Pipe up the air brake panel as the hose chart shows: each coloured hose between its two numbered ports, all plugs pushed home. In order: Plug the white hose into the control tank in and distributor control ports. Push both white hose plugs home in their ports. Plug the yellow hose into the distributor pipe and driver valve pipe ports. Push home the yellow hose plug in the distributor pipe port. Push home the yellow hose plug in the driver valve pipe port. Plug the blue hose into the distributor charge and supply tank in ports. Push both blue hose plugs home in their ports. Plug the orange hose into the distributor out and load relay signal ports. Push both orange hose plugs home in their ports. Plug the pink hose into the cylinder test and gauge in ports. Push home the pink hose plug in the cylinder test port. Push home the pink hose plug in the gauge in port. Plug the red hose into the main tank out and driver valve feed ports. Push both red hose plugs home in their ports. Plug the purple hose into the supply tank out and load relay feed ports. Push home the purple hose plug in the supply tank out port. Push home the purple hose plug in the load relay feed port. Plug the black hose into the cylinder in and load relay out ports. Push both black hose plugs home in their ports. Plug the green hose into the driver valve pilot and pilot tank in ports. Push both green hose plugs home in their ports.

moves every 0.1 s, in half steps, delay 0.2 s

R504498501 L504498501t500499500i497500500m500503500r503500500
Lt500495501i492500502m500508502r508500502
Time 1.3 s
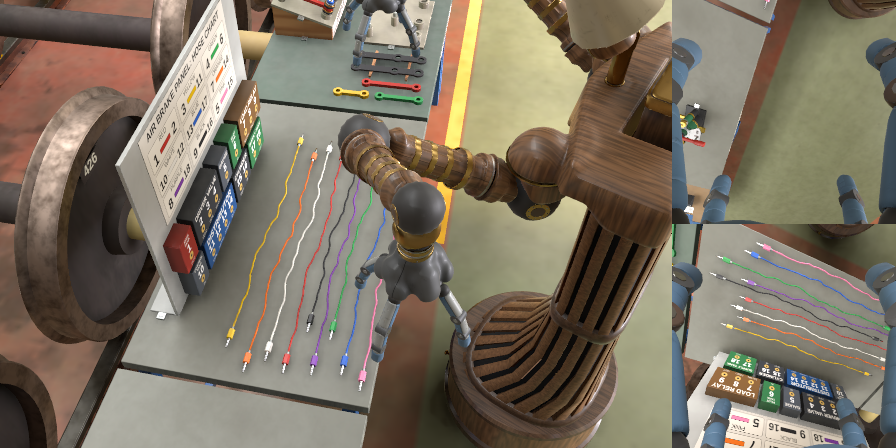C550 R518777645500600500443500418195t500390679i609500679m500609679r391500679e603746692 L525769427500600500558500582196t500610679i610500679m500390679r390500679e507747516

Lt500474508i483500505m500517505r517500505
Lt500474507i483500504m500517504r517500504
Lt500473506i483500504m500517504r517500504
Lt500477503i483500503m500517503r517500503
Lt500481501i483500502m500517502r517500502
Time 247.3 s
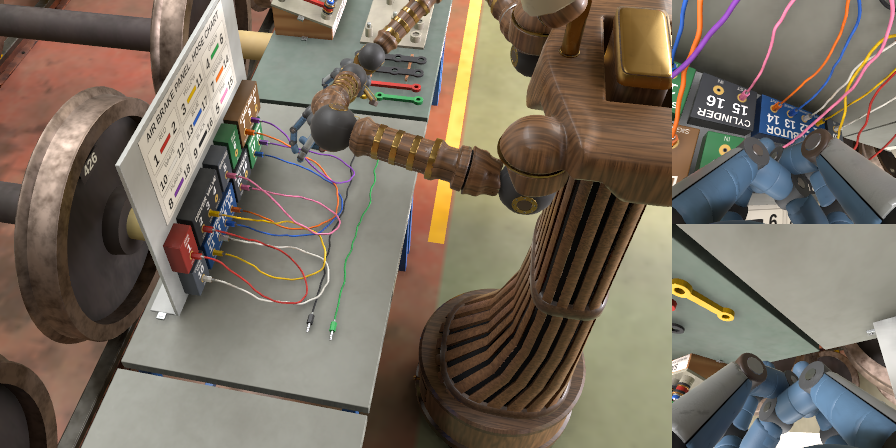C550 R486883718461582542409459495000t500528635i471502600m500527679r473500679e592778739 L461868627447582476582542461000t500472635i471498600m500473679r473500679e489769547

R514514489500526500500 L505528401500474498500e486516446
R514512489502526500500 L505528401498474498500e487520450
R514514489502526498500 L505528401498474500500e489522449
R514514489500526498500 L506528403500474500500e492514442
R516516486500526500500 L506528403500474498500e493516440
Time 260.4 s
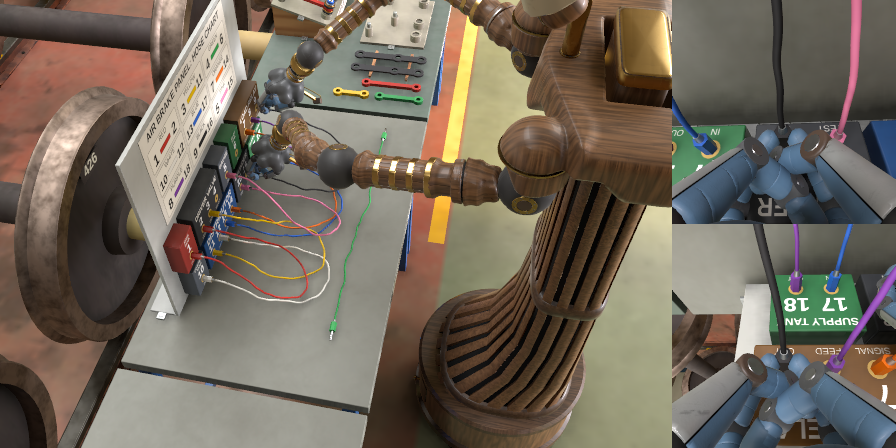C550 R429873689446583513427461444000t500528634i471502600m506513673r487494673e554771720 L420907647455588512541533415000t500472634i471498601m506486673r488507672e491801550

R497496497 L496496499
R497496497 L498496498
R497498495 L498498500
R497500497 L498500498
R498502498 L497500497501500504500
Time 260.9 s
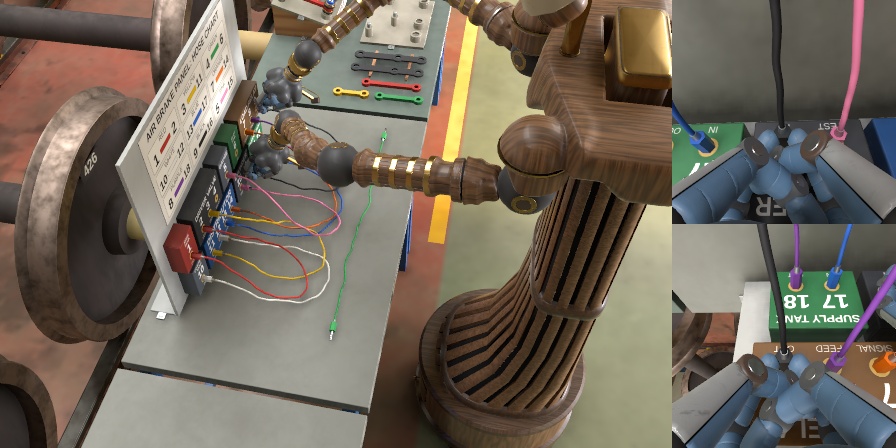C550 R427873689446583513427461444000t500528634i471502601m506514673r487494673e553771720 L419906647455588512541533415000t500472634i471498601m506486673r488507673e492801551

R500500498500500502500 L499500496502500508500
R502498498 L501498496502500512500
R505498497500500502500 L505498495503498514500
R509498496 L509498494503498514500
L507498494502500510500
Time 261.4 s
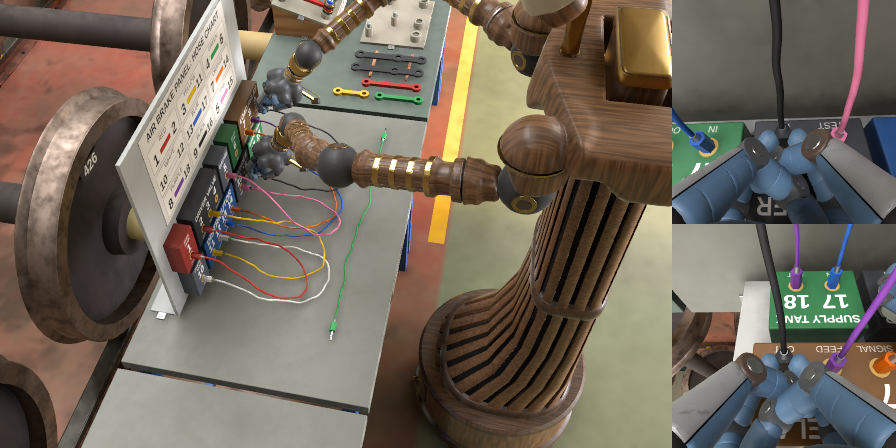C550 R428873689445582513427460444000t500528634i471502600m506514673r487494673e553772720 L419907647449585513539537416000t500472635i471498600m506486673r488507673e491801550

L505496497
Lt500494489
hold
Lt500494488
Lt500494487
R505498495
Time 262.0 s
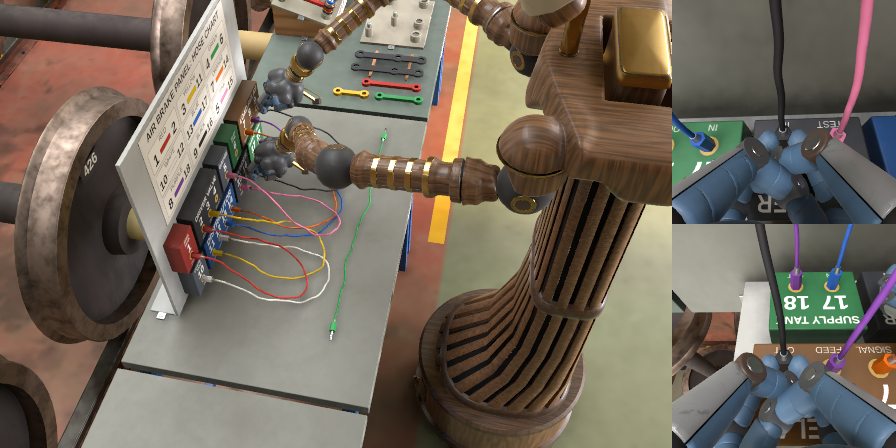C550 R428873689444582513428460444000t500528634i471502600m505515674r485495674e554772721 L419907647445582514538540416000t500472635i471498600m505485674r486506674e491800549

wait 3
Lm499493500r493499500
Lm498493500r493498500
Lm498493500r493497500
Lm499493500r493497500
Lm498493503r492498503
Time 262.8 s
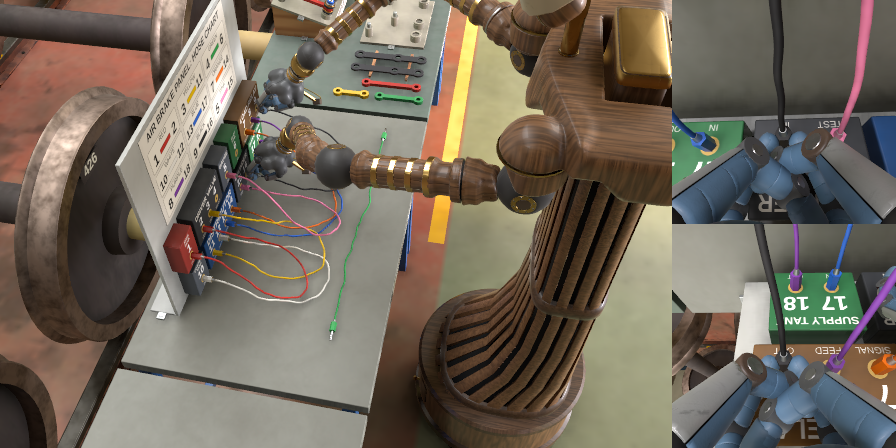C550 R429873689444582513428460444000t500528635i471502600m504516675r484496675e554772721 L419907647445582514537540416000t500472635i471498600m504481673r482505673e491800549

Lt500494488m498497503r496498503
Lm498502502r501498502
Lm499503501r502499501
Lm499502502r501499502
Lm500500502
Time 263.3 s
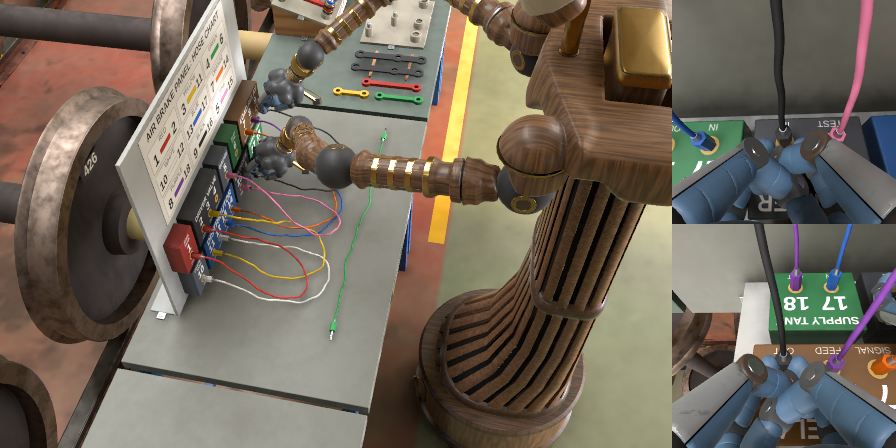C550 R429873689445582513428460444000t500528634i471502601m504516675r484496675e554772721 L419907647444582514537540416000t500472633i471498601m501474676r475501676e491800549

Lr500500502
Lm500500501r500500501
hold
hold
Lt500493487
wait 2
Rt500506488m500507500r493500500
Rt500506488
R503496497m500507500r493500500
Rm500507500r493501500
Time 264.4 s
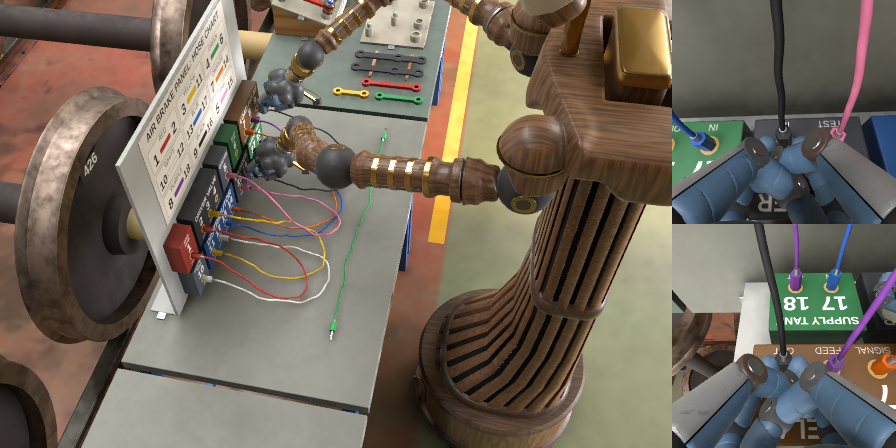C550 R429873689445582513428460444000t500528634i471502601m504516674r483496675e554772721 L419907647444582514537540416000t500472634i471498600m500475679r475500679e491800549

Rm498506502r494502502
Rm497503503r497503503
Rm497498502r502503502
Rm499497501r503502501
Rm499499502r502501502
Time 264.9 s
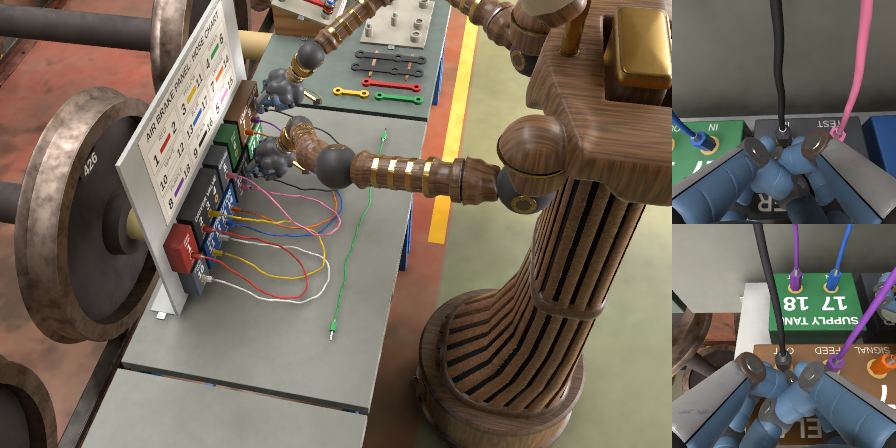C550 R429873689444582513428460444000t500528635i471501600m502527676r473498676e555772721 L419907647444582514537540416000t500472635i471498600m500475679r475500679e491800549

hold
Rt500507487
hold
R505498497 L505498497
R519500494 L521500493502496500500e501498506
R531500493500498502500t500506487 L534502489502494500500
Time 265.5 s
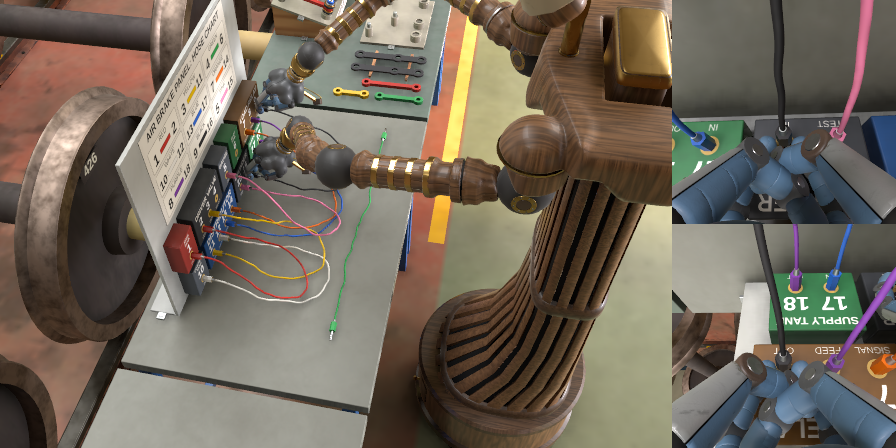C550 R429873689444582513428460444000t500528634i471502600m500525679r475500679e555772721 L420907647444582514537540416000t500472634i471498600m500475679r475500679e491800549

R533498493 L535500491500494500500
R527500494e509500506 L529500492500494500500
R515500495t500507486 L518500496502496500500
hold
Rt500507487
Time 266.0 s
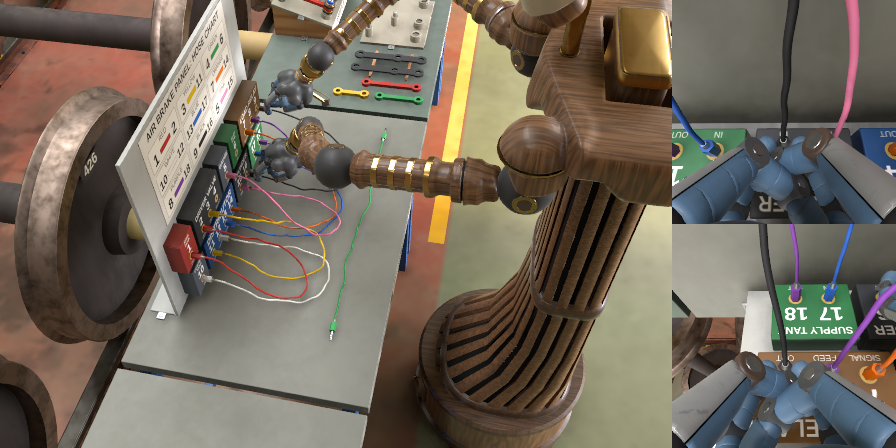C550 R436874688444582512428459443000t500527635i471501600m500525679r475500679e559771724 L427907645444582512542541419000t500472636i471499599m500475679r475500679e490798547

hold
Lm500507500r507500500
Rt500506488 Lm500509498
Lm500510497r507500500
Lm500512495r507500499
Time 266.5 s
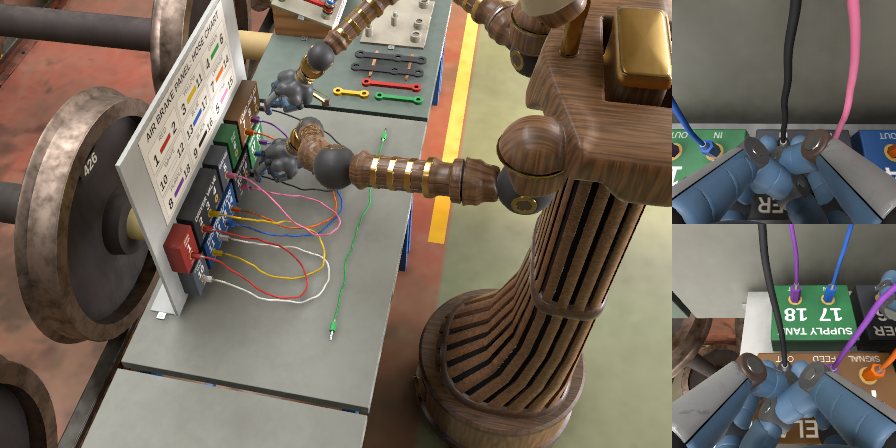C550 R436874688444582512428459443000t500528635i471502600m500525679r475500679e559771724 L427908645444582512542541419000t500472635i471498600m500478680r478500679e490799547

Lm500511495r507500499
Rt500507486 Lm500512495r507500499
Lr506500499
Rt500507487 Lm499512494r505500499
Rt500506487 Lm499513493r504500499
Rt500506487
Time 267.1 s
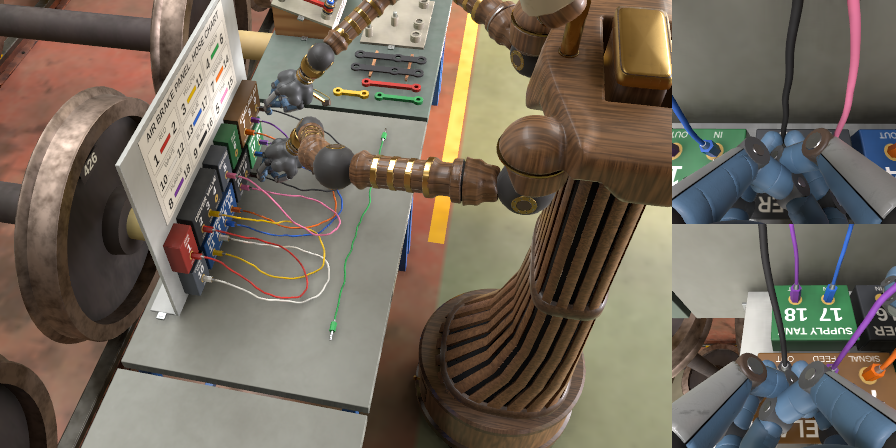C550 R436874688444582512428459443000t500528634i471502600m500525679r475500679e559771724 L427907645444582512542541419000t500473634i471499601m501485678r486500680e490799547

hold
Lt500493487
Rt500507487
Rm500493500r507500500
Rm500492499
Rm500491498r507500500
Rm500489496r507500499 Lt500493487
Rm500489495r507500499
Rm500489495r507500499
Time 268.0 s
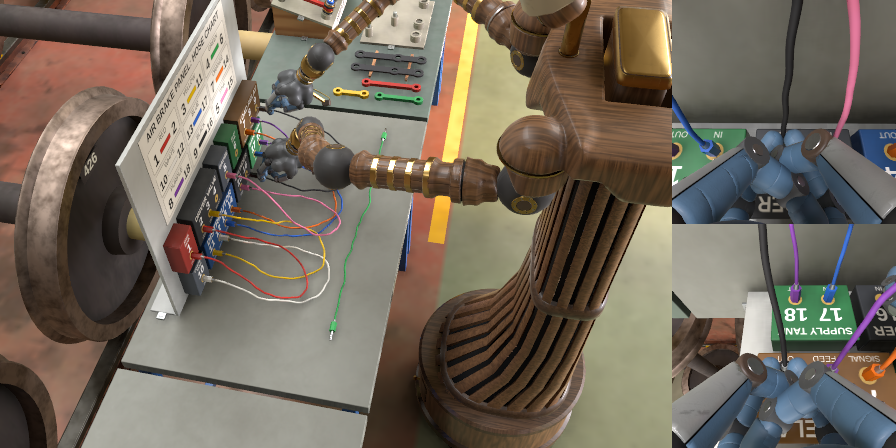C550 R436874688444582512428459443000t500528634i471502600m500518678r481500679e559771724 L427907645444582512542541419000t500473634i471499601m501486677r487501680e490799547

Rm500489495
Rm500489495r505500499
Rm499488494
Lt500493488
Rm499488494
hold
Rt500507487m499488494
Lt500493487
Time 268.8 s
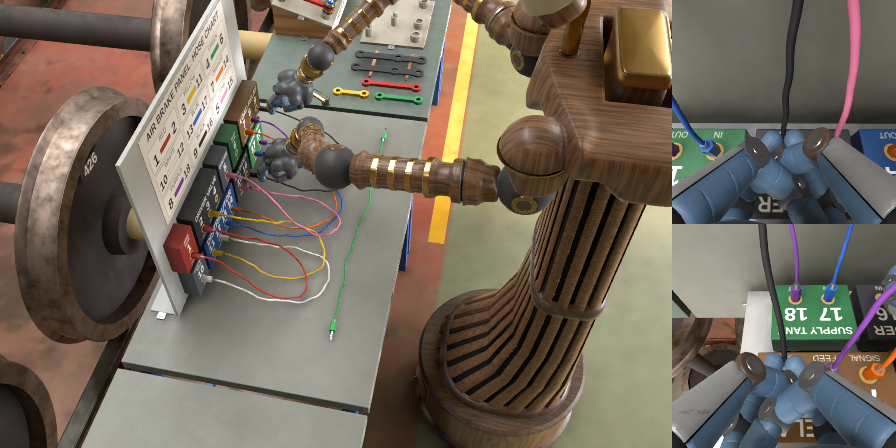C550 R436874688444582512428459443000t500527634i471502601m501514677r486499681e559771724 L427908645444582512542541419000t500473634i471499601m501486677r487501680e490799547

R496498499 L496498499
R488498501 L488498501
R484496501t500507488m499488494 L484496499
R480496504m498488494r503502499 L481496498m498512494
R478494505m496488493r503506499 L479494498
R478494505m496488494r501511500 L475494499t500493488m496511495r499494501
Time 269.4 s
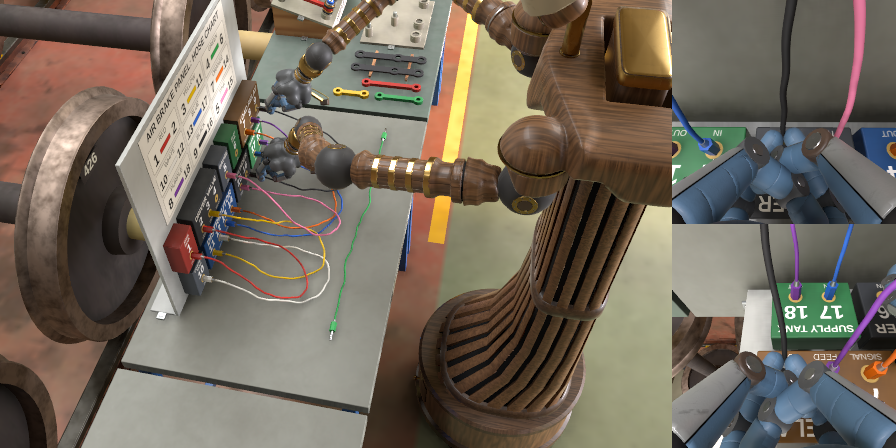C550 R434873688444582512428459443000t500527634i471501600m502513676r489497679e558771723 L425907645444582512542541419000t500473634i470499601m502487676r490503679e490799548

R479494509t500507487r497511502 L475494497m495511495r497489503
R479494509r493511504 L476496495t500493487r493489504
R477494507500500502500t500507487r489511506 L473494498r490489506
R476496503r487511506 L473494500t500493486r486489507e506500519
R476498501 L476496501t500493488r485489507e507502521
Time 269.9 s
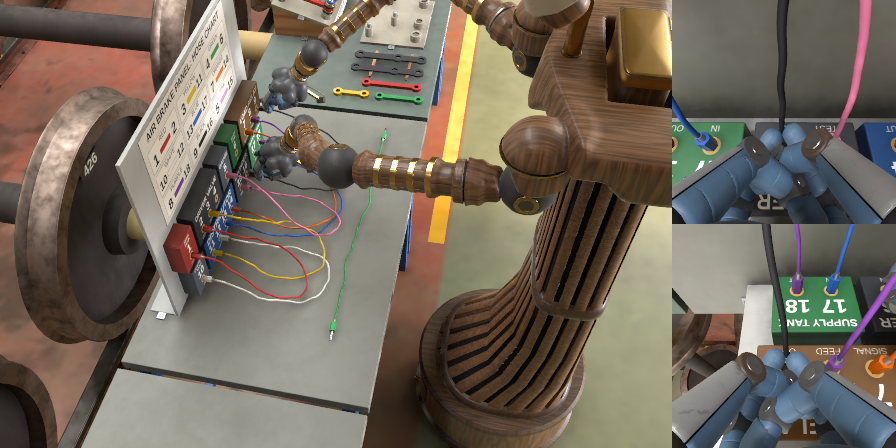C550 R431872689444582512428460443000t500527632i471501601m507510674r493495677e556772722 L423906646445582513542540419000t500473633i471499601m505489675r494507677e491800549

R482500500 L476498501
R488500502t500508488r499510500 L483502497t500492489r500489499
R491502504t500507486r498511501 L489500494t500492488r501489498
R500502500e498502498 L498502492t500493486r502489498
R512502498t500507487r496511502e502498502 L509502492t500493487r502489498
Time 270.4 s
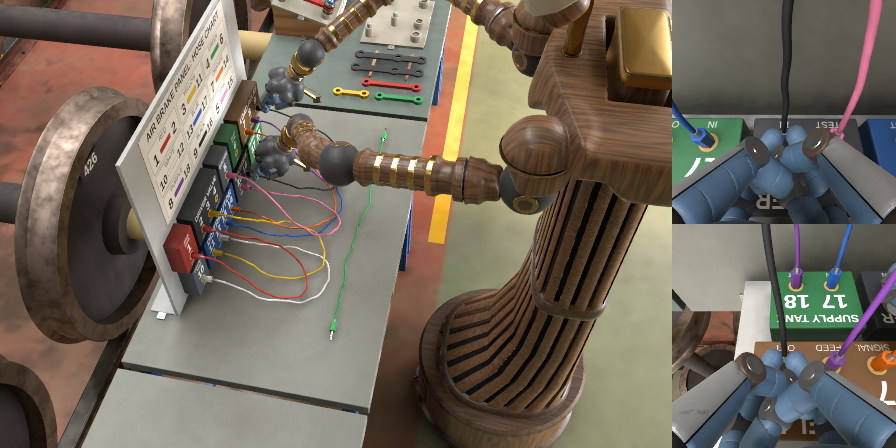C550 R429872689444582512428460443000t500527632i471501601m506510675r491494678e554772721 L420906647445582512542540419000t500474632i471499601m504489675r490506679e491800551

R509502496t500507488r496511502 L509500494r504489498
R505500497t500507489r499511501 L505500495r507489498
hold
hold
Lt500493488m500493500r493500501
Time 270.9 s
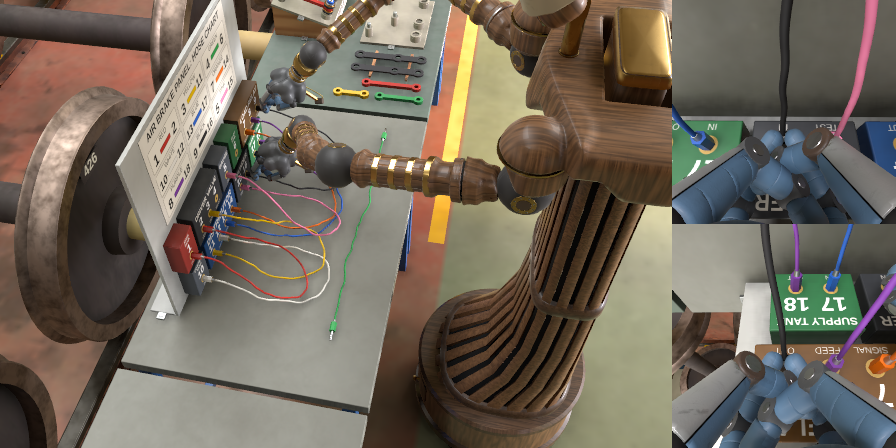C550 R430873689444582512429459443000t500527633i471501600m502513677r488497680e556771722 L421907646444582512542541419000t500473633i471499600m502487677r487501680e490799549

Lt500493487
Lm500493500r493501501
Lm500493500r493501500
Lm500493500r493501501
Lt500494487m500493499r493500500
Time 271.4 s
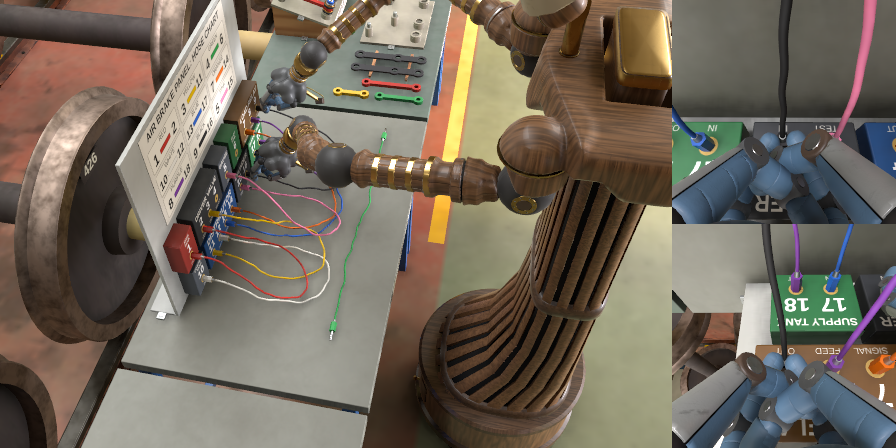C550 R430873689444582512428459443000t500527633i471502601m502513677r487499680e556771722 L422907646444582512542541419000t500473632i471498601m502481677r482501681e491799549

Lt500494488m499494501r493499500
Lm498497502
Lt500493488m498500502r498499499
Lt500493488r500499498
hold
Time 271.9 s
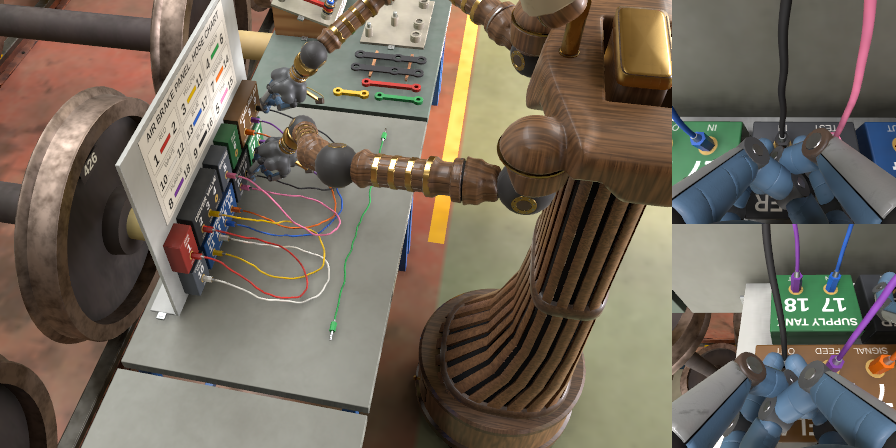C550 R430873689444582512429459443000t500527633i471502601m502513677r487499681e556771722 L421907646444582512542541419000t500473634i471499600m501471678r473501681e491799549

hold
Rt500507487m500507501r493500501
hold
Rt500507488m500507500r493500501
Rt500507488m500507500r493500500
Rm499507500r493500500
Rm497507500r495500501
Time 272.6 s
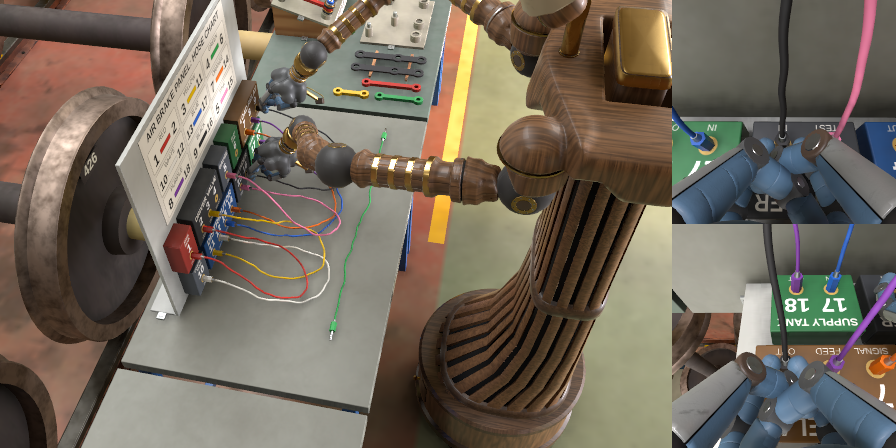C550 R430873689444582512429459443000t500528634i471502600m503517676r482498681e556771722 L421907646444582512542541419000t500472634i471498600m500473679r473500679e491799549

Rm496507500r498500501
Rm498508502r499501500
Rt500507486m500504503r498501499
Rm500501502r496501499
Rm500499501r497501499
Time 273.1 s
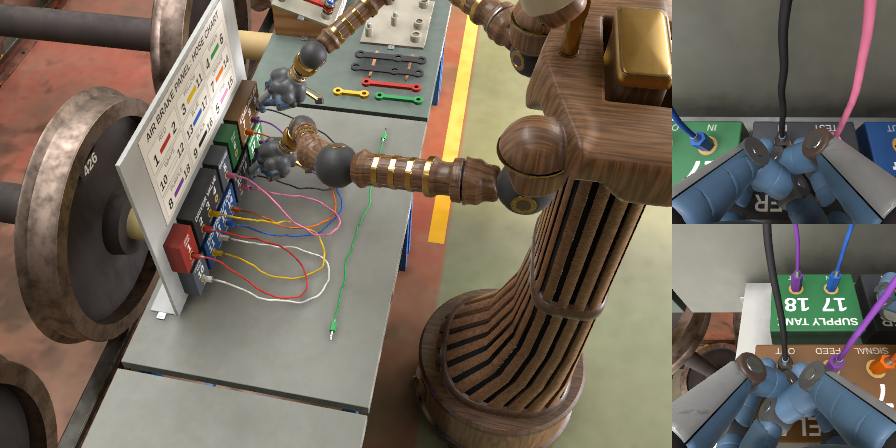C550 R430873689444582512429459443000t500528634i471502600m500527676r476499681e556771722 L421907646444582512542541419000t500472636i471499600m500473679r473500679e490799549

Rr499501499
L505494497
Rr500500499 L519478492
Rm500499500 L534460489500496500500
L554442482500490500500e491458486
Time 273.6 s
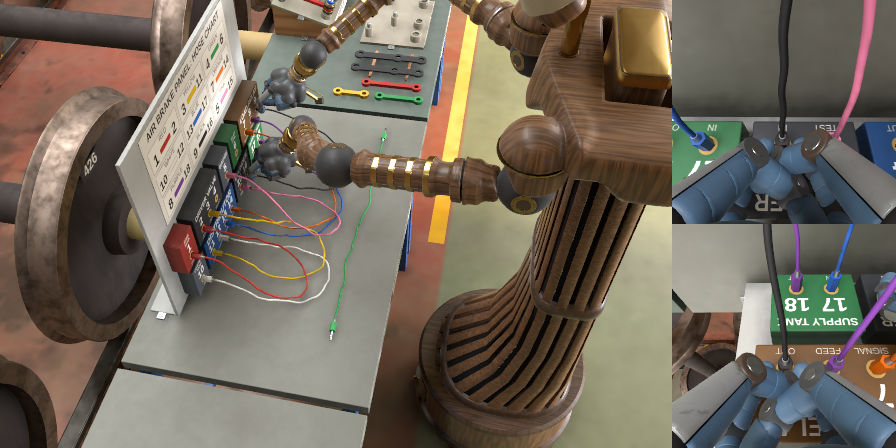C550 R430873689444582512429459443000t500528635i471502600m500528678r473500680e556771722 L422907646444582512542541419000t500472635i471498600m500473679r473500679e490799549

R505494497 L569428477500484500500e491448486
R522480495500502500500 L572424474498478498500e495452495
R539464492500504500500 L576426472498474498500e498456502
R565454490500512500500e509484504 L574428464498470498500e500456500
R585454488500520500500e536466517 L572436454500468498500e498462498
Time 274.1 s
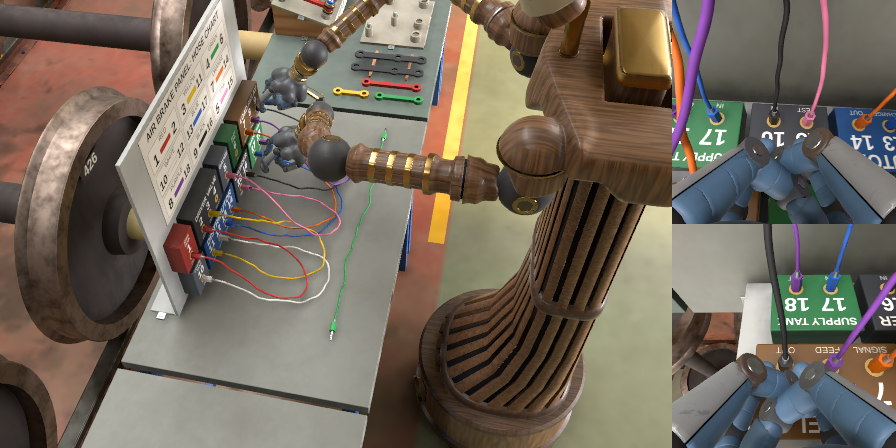C550 R432871689444582512428459444000t500528634i471502600m500527678r473500679e557770722 L436891641443582506551541424000t500472636i471499600m500473679r473500679e487786543

R596464490500528500500e536470515 L566456437498464498500e496476491
R594474492500534498500e527480511 L557472420498462498500e494486483
R587492496500536498500e513494505 L544494409498464498500e494498471
R575504498502538498500e503506503 L534510401498464498500e490508463
R568516502502538498500e492516500 L529518396498464498500e493514459
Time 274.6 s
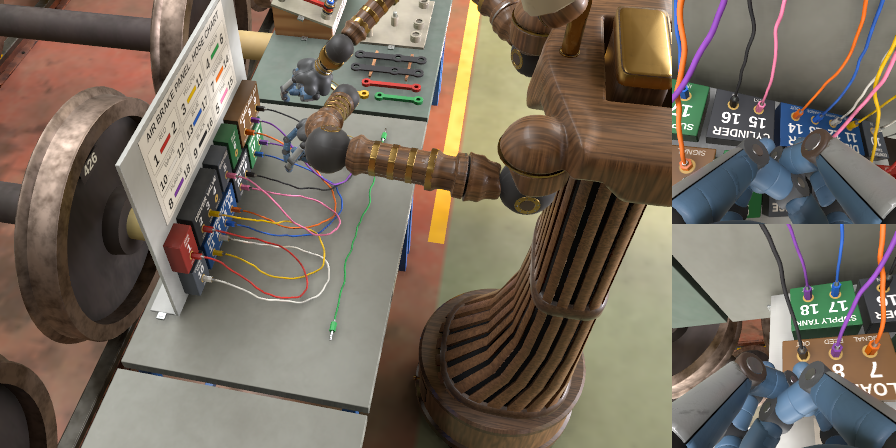C550 R455861687447582524418459460000t500528636i471502600m500527678r473500679e568761727 L455876625444582489572541444000t500472635i471498600m500473679r473500679e486775538

R562526503500538498500e487522497 L527520396498466498500e490516455
R560532504500538498500 L527522398498468498500e494516450
R556536504502538498500 L525520398498468500500e494518450
R553540507502538498500 L525520397498466500500e495518448
R548542506502538500500 L527522396500466498500e496520444
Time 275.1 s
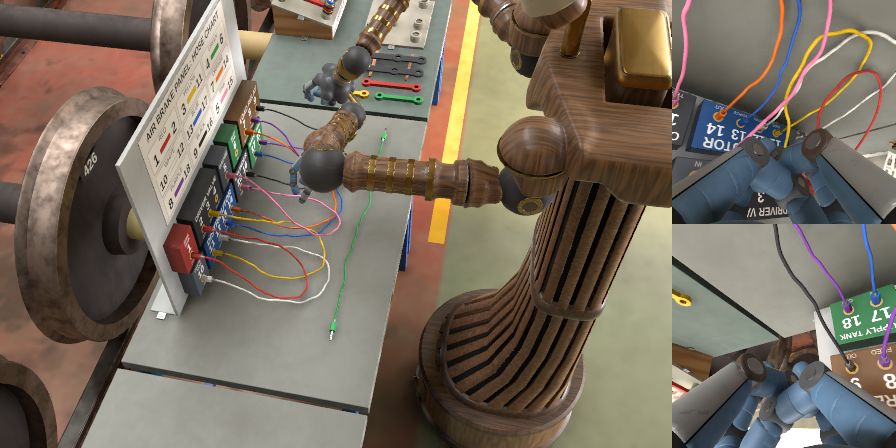C550 R473866689459582540409459491000t500528634i471502600m500527678r473500679e569765728 L463881597451582472586541469000t500472634i471498600m500473679r473500679e484777524

R548544506502538500500 L527524396498468498500e497526439
R546540506502538498500 L525520398498468500500e501518438
R549542508500538498500 L525520398500466498500e504518434
R549540508500538500500 L523518397500466498500e507516429
R551544508502538500500 L525520397498468498500e510516430
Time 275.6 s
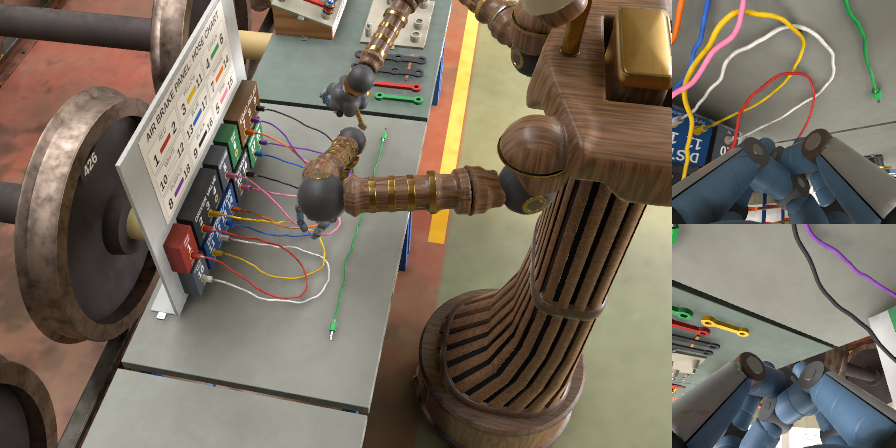C550 R487878692476582552412459524000t500528636i471502600m500527678r473500679e565775728 L470887568461582458591541496000t500472635i471498600m500473679r473500679e483782506

R553546507502536498500 L525524398498468500500e512516432
R555552509500536498500 L524532401500470500500e516522431
R562560511500536500500 L523540405500472498500e518528433
R568564514502534500500 L522550411498474500500e519534443
R569568516502530500500 L521558418498476500500e519536447
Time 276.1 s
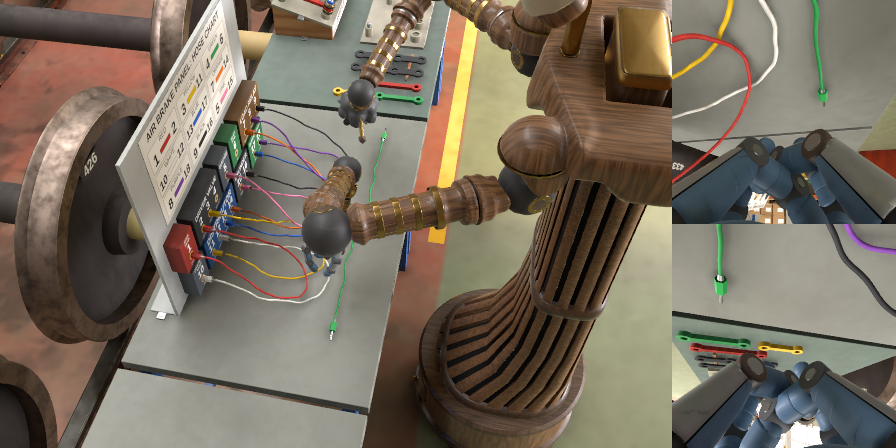C550 R502891695496582557426460554000t500528635i471502600m500527678r473500679e565789728 L477894540476582448588540524000t500472634i471498600m500473679r473500679e486786485

R562564513500524500500 L516556431500480500500
R553554509500516500500 L515552444500484500500
R538540506500510500500 L510540461500490500500
R526526505500506498500 L507526476500494500500
R513510501 L503512487
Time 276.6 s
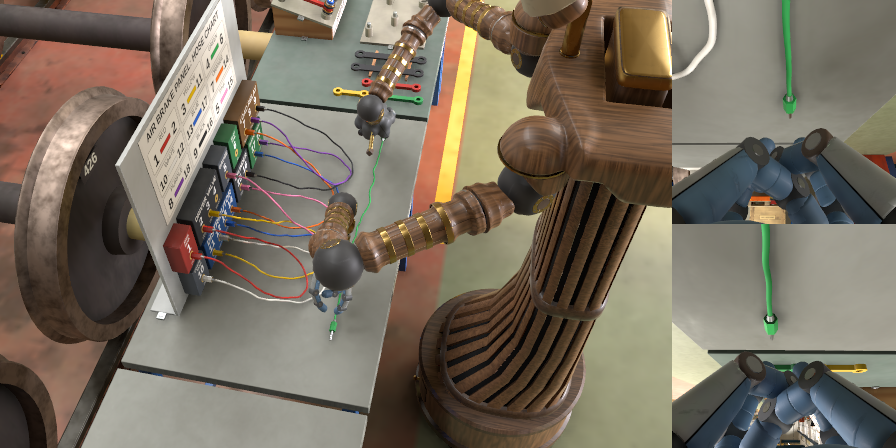C550 R520909699511582556442459570000t500528636i471502600m500527678r473500679e573804730 L482909519488582444581541542000t500472636i471498600m500473679r473500679e492795470

hold
hold
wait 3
R500500500 L502500500
hold
hold
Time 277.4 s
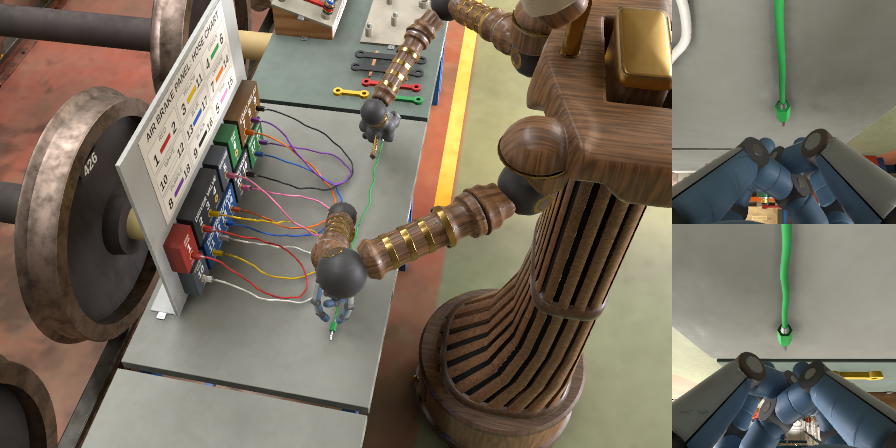C550 R523912700513582556443460572000t500528636i471502600m500527678r473500679e575807730 L483913516490582443580541544000t500472635i471498600m500473679r473500679e493798468

L502498500
hold
R502508500500500502500 L500510502
R503530503e495514495 L501532506e497524517
R503540503e494520493 L504542507e496528521
R502536502e496520493 L503536503500498500500e497524517
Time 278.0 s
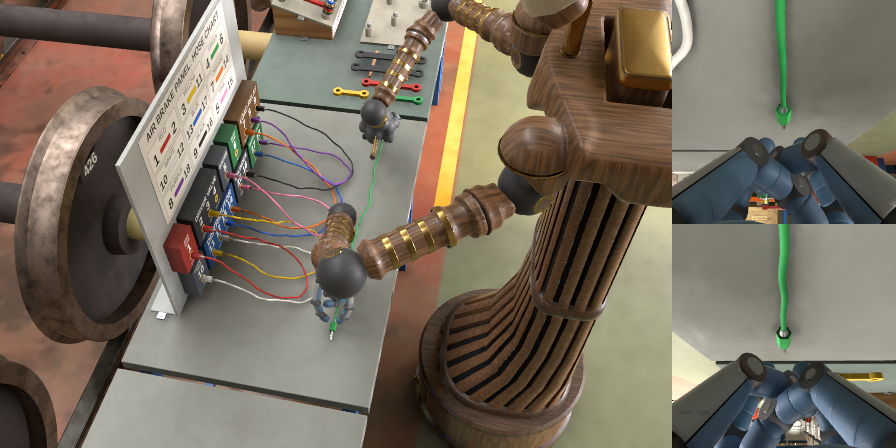C550 R523915700513582556444459572000t500528635i471502600m500527678r473500679e575807730 L482915517490582443580541544000t500472635i471498600m500473679r473500679e493799469

R502522500 L502522502
R503508497 L502508500
hold
hold
L502500498
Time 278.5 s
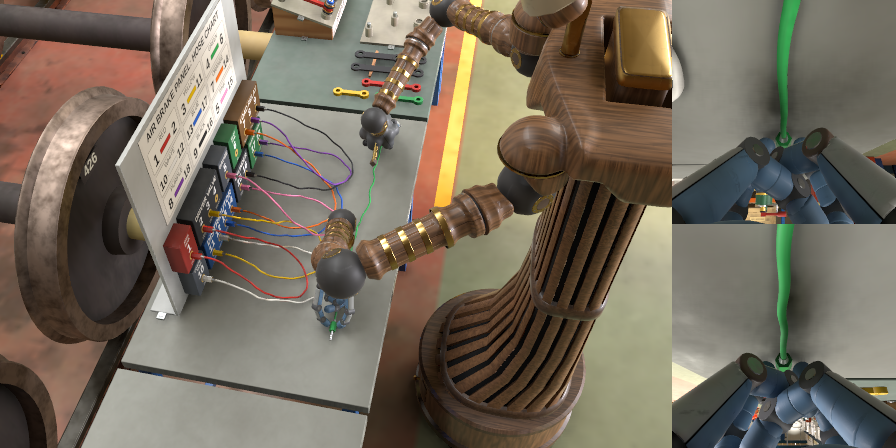C550 R523922701513582556444459572000t500528634i471502600m500527678r473500679e574811728 L483922518490582443580541545000t500472636i471499600m500473679r473500679e493804472

hold
hold
L502500498
hold
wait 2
Lm500507500r507500500
